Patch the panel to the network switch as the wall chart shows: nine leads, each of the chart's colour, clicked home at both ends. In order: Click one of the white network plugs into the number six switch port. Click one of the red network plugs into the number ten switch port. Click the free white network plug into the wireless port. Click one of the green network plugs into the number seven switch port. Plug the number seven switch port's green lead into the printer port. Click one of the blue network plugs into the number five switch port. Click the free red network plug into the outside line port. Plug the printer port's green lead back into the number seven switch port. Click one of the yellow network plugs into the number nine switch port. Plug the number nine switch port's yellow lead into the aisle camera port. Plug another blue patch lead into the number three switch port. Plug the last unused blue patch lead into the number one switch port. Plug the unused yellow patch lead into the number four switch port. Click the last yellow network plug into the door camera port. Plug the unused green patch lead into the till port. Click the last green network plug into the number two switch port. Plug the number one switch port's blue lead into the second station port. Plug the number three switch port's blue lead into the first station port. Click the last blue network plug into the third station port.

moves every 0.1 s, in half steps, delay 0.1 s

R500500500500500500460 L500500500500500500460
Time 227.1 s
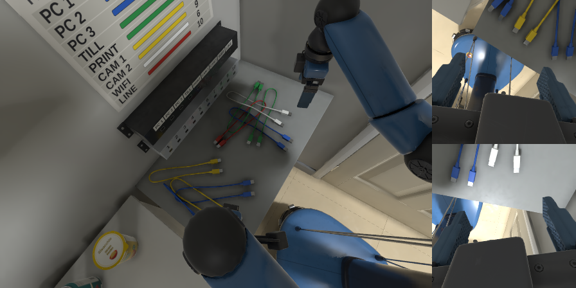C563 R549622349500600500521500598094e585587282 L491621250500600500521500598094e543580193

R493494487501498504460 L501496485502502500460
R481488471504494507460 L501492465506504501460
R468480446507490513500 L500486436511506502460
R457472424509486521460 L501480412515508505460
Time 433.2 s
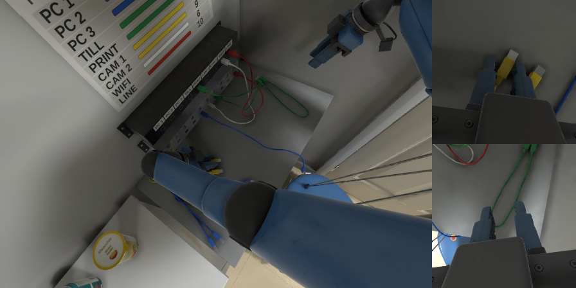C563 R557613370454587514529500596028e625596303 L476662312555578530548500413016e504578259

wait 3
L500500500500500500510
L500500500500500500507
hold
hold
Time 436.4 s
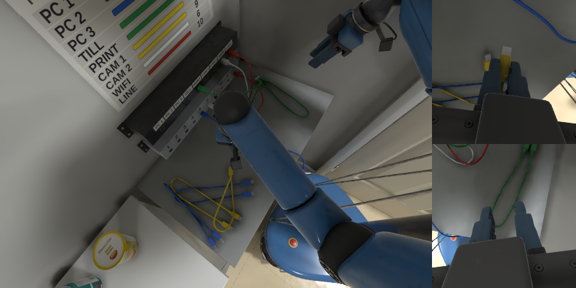C563 R557613370454587514529500596028e625596303 L500638313500600507599501487013e543596245

L554456531520442526500
L554452541526444525500
L554446552531446522500
L552440568534452515500
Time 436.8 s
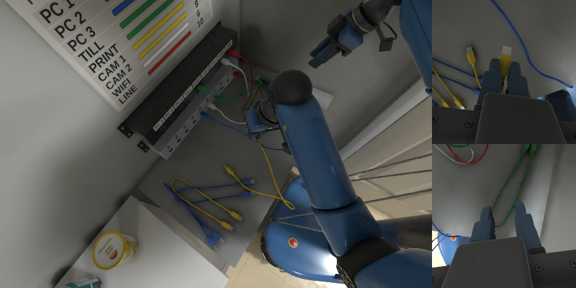C563 R557613370454587514529500596028e625596303 L512628320474596514593520531013e550597240

L549434581535456511500
L539432592532464507500
L528434598528470506500
L506444603525474503500
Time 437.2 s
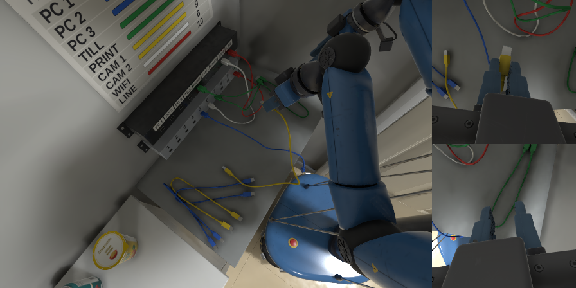C563 R557613370454587514529500596028e625596303 L523612340457586527573515567013e552595255

L484454606525478503500
L457476602521482502500
L434500592516486500500
L432540572513492501500
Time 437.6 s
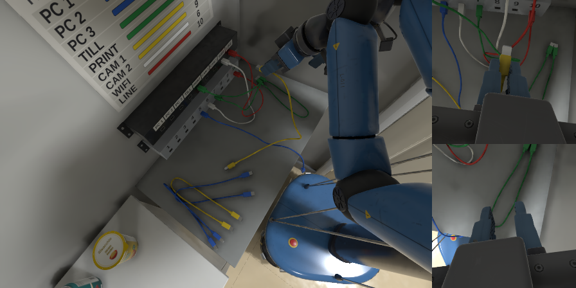C563 R557613370454587514529500596028e625596303 L519604361451581533561506579013e552589268

L446578553511496502500
L464602530506498501500
R502498498 L477612515
L484604510
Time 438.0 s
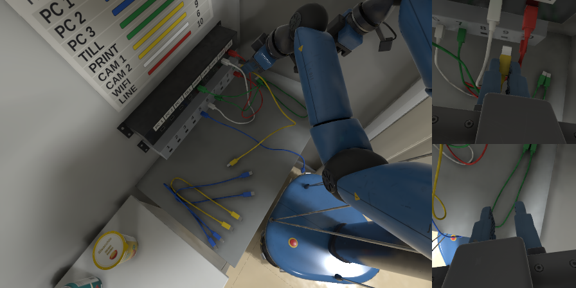C563 R557613370454588514529500596028e625596303 L507618373448578535557501582013e548586274

L484584510500502498500
L478558511
L474534514
L484516510
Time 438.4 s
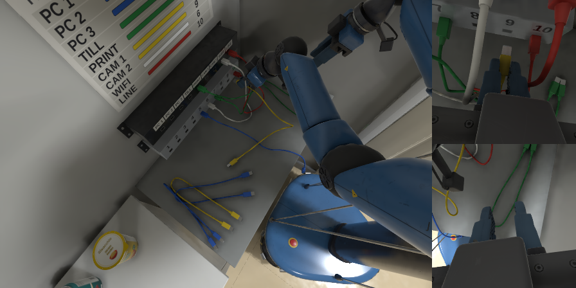C563 R557612370454587514529500596028e626596303 L503636376449578536557500582013e546585276

hold
hold
L500500498
hold
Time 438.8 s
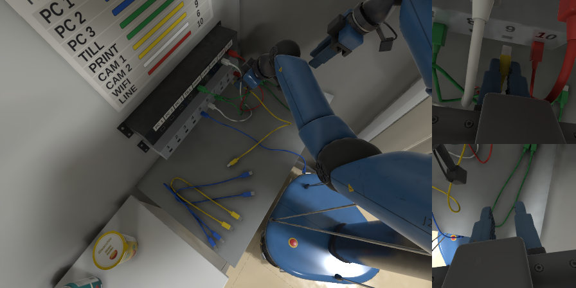C563 R557612370454587514529500596028e626596303 L501638378449578536558500582013e545584278

L498500500
L493500504
L485500507502500500500
L485500507
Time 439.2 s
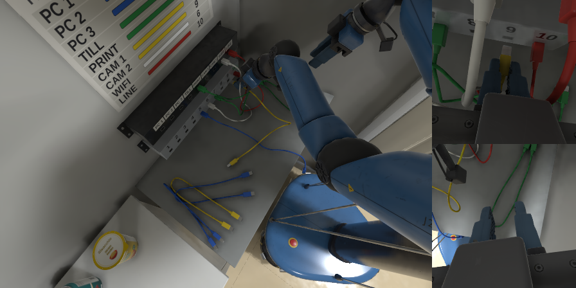C563 R557612370454587514529500596028e626596303 L500638378449578536558500582013e544583279

L488500509
L486498511
L484498512
L486498509
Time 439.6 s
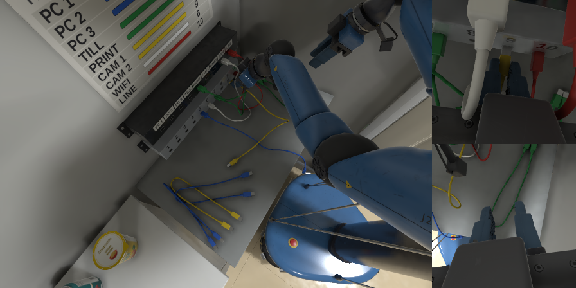C563 R557612370454587514529500596028e626596303 L498639379449578537558499582013e544582280

L489498506
hold
hold
L487500507
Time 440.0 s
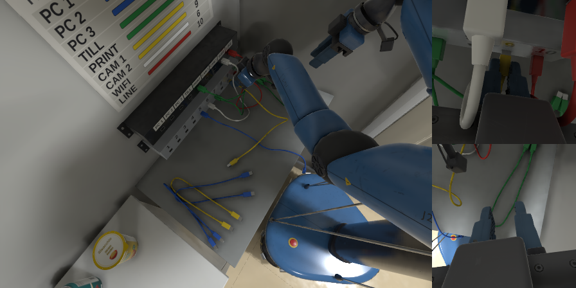C563 R558612370454587514529500596028e626596303 L497639380449578537558499582013e543581281

L484500510500498500500
L480500513
L478500513
hold
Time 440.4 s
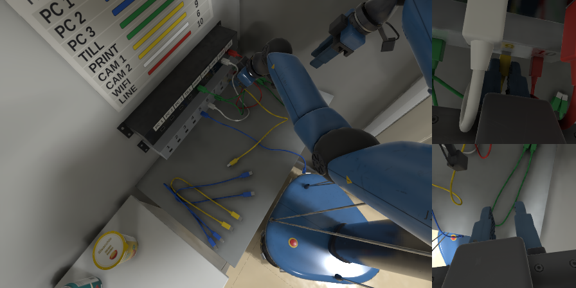C563 R558612370453587514529500596028e626596303 L497639380449578536557499582013e542580282

hold
L489502506
L498500500
L500500498
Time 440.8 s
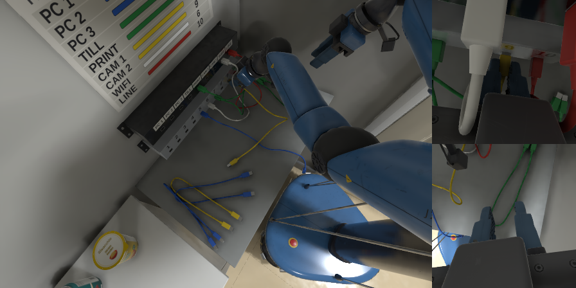C563 R558612370453587514529500596028e626596303 L497639380449578536557499582013e542580282

L501500496
hold
hold
hold
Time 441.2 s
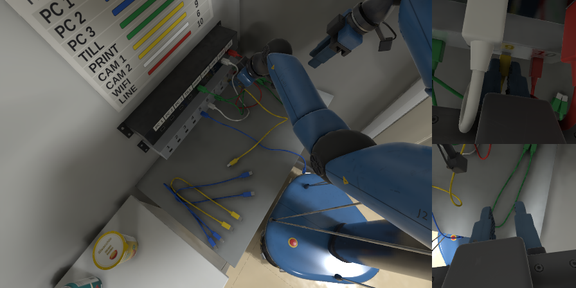C563 R557613370454587514529500596028e625596303 L497639380449578537557499582013e543581281

hold
L494500501
L487500507500500498500
L484500510497500495500
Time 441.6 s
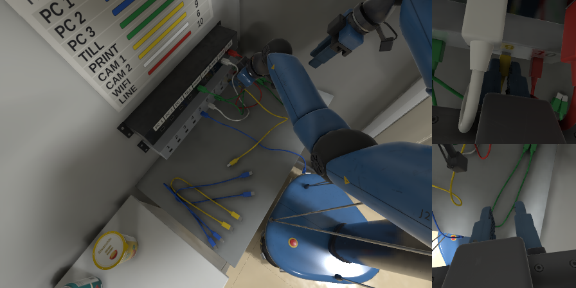C563 R557612370454587514529500596028e625596303 L497639380449578536557499582013e543581281

L480500513494500491500
L480500513
L482502510
L484502510503500503500
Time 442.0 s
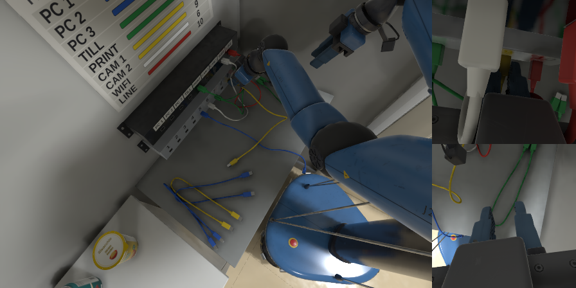C563 R558612370453587514529500596028e626596303 L496638381452581535558499582013e541579284

L484502510506500507500
L484502510506500509500
L484502510506498509500
L484500510503498503500
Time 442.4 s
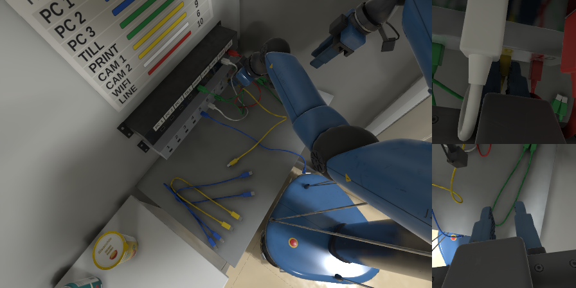C563 R558612370453587514529500596028e626596303 L496639381449578537558499582013e542580283

L484500510500500498500
hold
hold
L491502504
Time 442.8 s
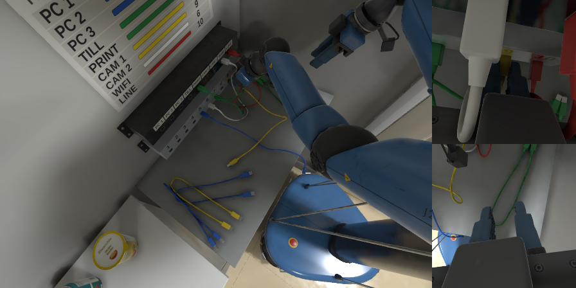C563 R558612370453587514529500596028e626596303 L496638381450579536557499582013e542580283

L496502501
L500502498
L502500498
hold
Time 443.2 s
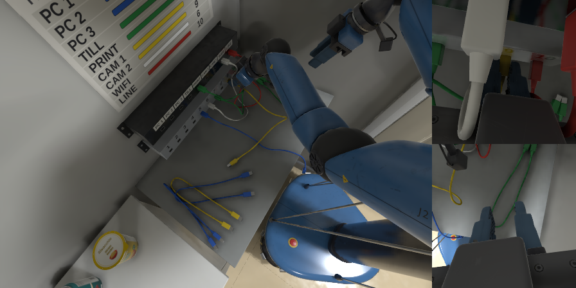C563 R557613370454587514529500596028e625596303 L496639381449578537557499582013e542581282

hold
L500500498498500498515
hold
hold
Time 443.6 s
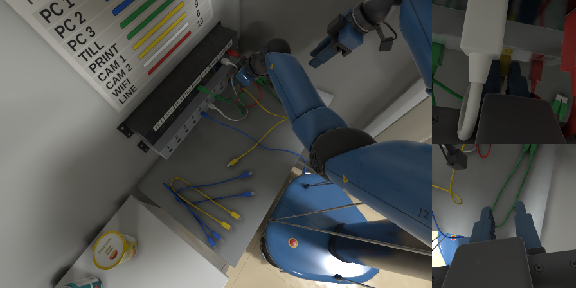C563 R557612370454587514529500596028e625596303 L496639381449578537558499582013e542581282

L502500498500500500500
hold
hold
L503492497
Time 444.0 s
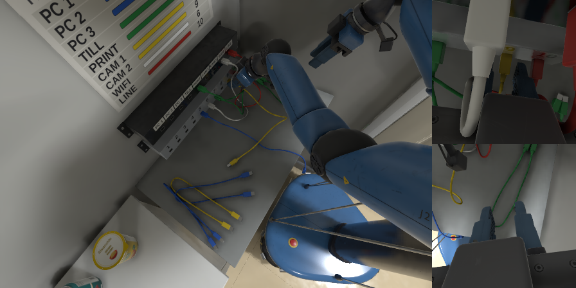C563 R557612370454587514529500596028e626596303 L496639380449578537558499582027e543581281

L512480491
L523464483
L533446474500498500500
L544428466
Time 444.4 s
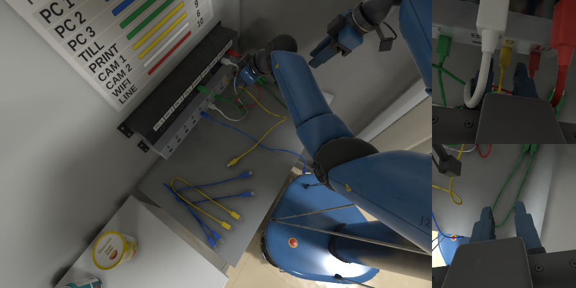C563 R557613370454588514529500596028e626596303 L500633378449578537557499582027e544583278

L549412454
L542408440500498500500
L524414423498492498500
L503444403497476495500
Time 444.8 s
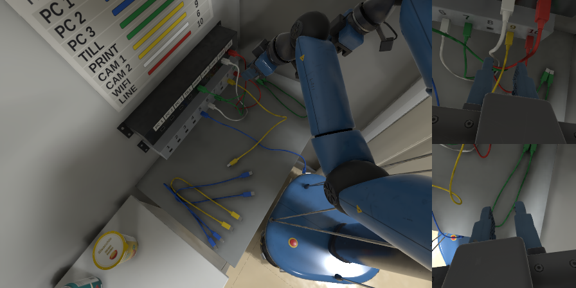C563 R557612370454587514529500596028e626596303 L509614366449578536556498583028e548589270

L489484384495458489500
L483516375495444487500
L480534373494436489500
L477548378494430491500
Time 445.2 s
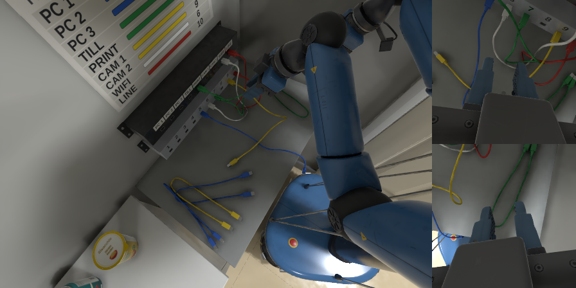C563 R557612370454587514529500596028e625596303 L507612341447583517526497596028e549593260

L478560390495430495500
L479574406494430501500
L477588425495430505500
L476600446495438507500
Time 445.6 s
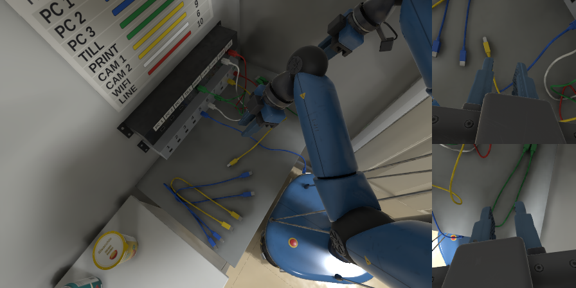C563 R557612370454587514529500596028e625596303 L503626319448584486474500597028e549595252

L476604466496450509500
L482594482495468507500
L486572493499484504500
L492544502500494502500
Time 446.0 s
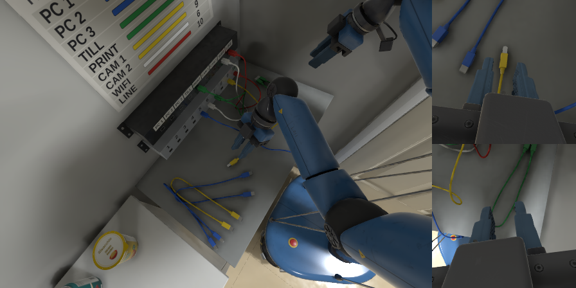C563 R557613370454587514529500596028e626596303 L498648312451580466445501583028e547594255

hold
L500502500
hold
hold
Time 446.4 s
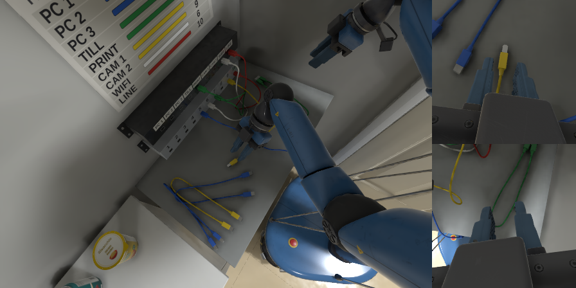C563 R557612370454587514529500596028e626596303 L497651313451580466443500582028e546594256

L495508497
L489520494502500500500
L488530492
L490534492500502500500
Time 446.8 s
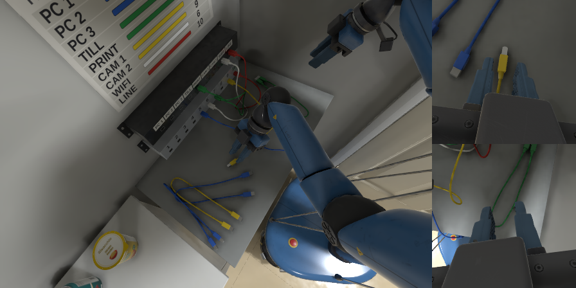C563 R557612370454587514529500596028e626596303 L496654312451580466443500582028e546594256

L492530493500502500500
L495522497
L498512500
hold
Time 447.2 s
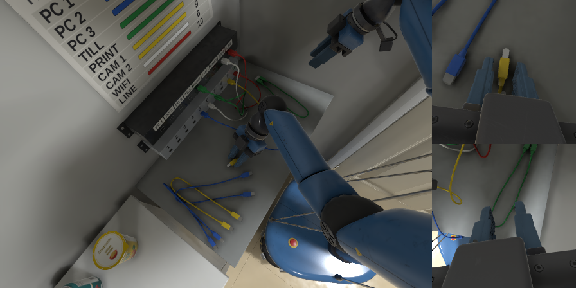C563 R557612370454587514529500596028e626596303 L494661311451580467444500583028e546594256

hold
L502500500500500500472
hold
hold
L500498500
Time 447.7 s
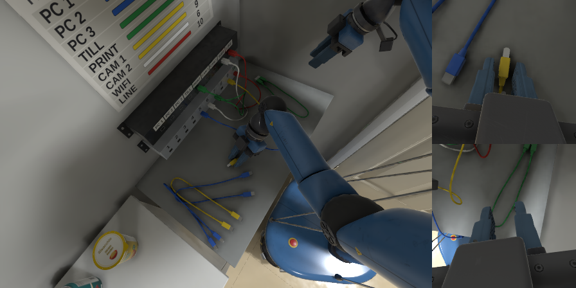C563 R557612370454587514529500596028e626596303 L494661311451580467444500583018e546594256

hold
hold
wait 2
L504482499503502493500
L510466498505506487500
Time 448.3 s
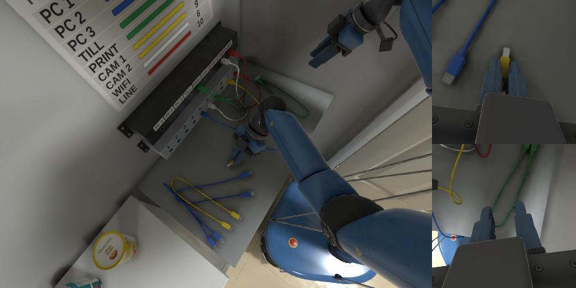C563 R557612370454587514529500596028e626596303 L494660311451581467444500583011e546594256

L517454494510512473500
L521446493516520462500
L522442497524530458500
L523444503530538459500
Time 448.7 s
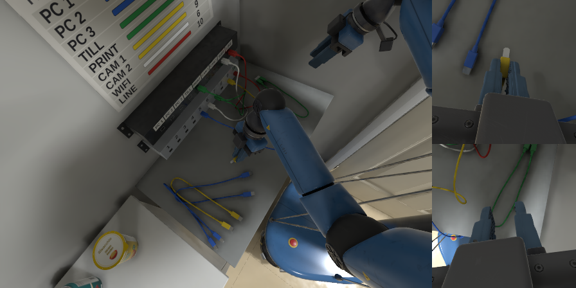C563 R557612370454587514529500596028e625596303 L499648310471594485459501591011e547596245

L523446509535542464500
L522450518538542469500
L524452525543542474500
L523452530549540479500
